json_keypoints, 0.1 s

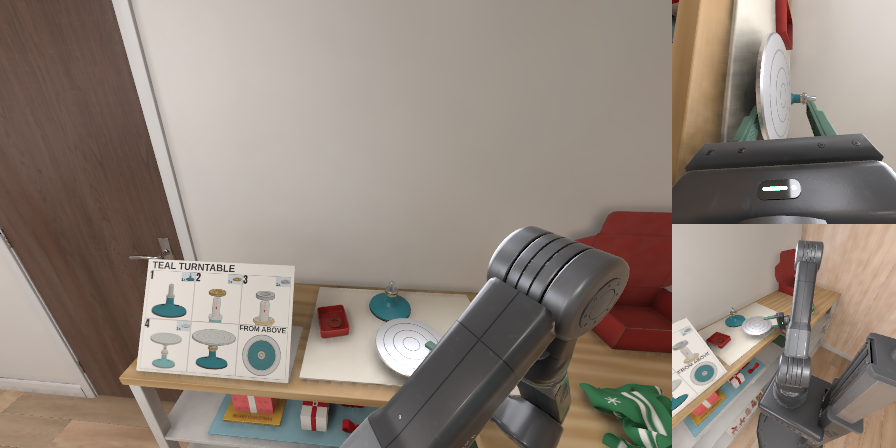R 367 -300 965, 88 43 -20, 18 8 98, 64. Base. Camera -78 -12 1554, 91 -9 -41, -10 -100 0
{"arm": {"points": [260.6, -351.7, 988.2, 359.1, -303.8, 923.7, 374.0, -297.0, 1005.8]}, "base": [0.0, 0.0, 0.000]}

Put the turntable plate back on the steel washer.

{"arm": {"points": [275.5, -344.0, 984.6, 374.1, -296.4, 920.0, 389.0, -289.5, 1002.1]}, "base": [0.2, -0.1, 0.000]}
